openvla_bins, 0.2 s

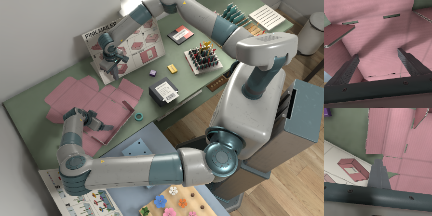R -248 -166 1330, -2 48 88, -56 72 -41, 0. L -311 71 1277, 21 12 97, -83 -50 24, 108. Base. Camera 1185, 3 -47 -88

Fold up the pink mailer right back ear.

120 134 147 128 128 128 0 128 128 128 128 128 128 216 128 128 128
